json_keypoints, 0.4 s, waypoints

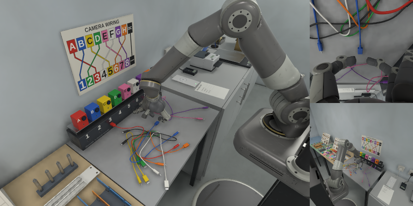R 548 219 898, 12 -25 -96, 96 28 5, 26, tips 0 -26 158, 30 123 159, 0 24 160, -30 124 157. Base. Camera 1 725 1558, 59 -54 -60, -67 -75 1
{"arm": {"points": [533.1, 248.9, 1013.1, 526.0, 212.8, 896.6, 570.1, 225.5, 899.1], "thumb": [0.0, -25.8, 158.0], "index": [30.3, 122.7, 158.8], "middle": [0.0, 23.5, 160.2], "ring": [-30.3, 124.4, 157.0]}, "base": [0.0, 0.0, 0.000]}

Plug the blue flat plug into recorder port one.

{"arm": {"points": [530.9, 247.8, 973.2, 523.9, 213.4, 856.1, 568.0, 227.4, 858.5], "thumb": [0.0, -26.1, 157.9], "index": [30.3, 125.0, 157.3], "middle": [0.0, 23.6, 160.1]}}
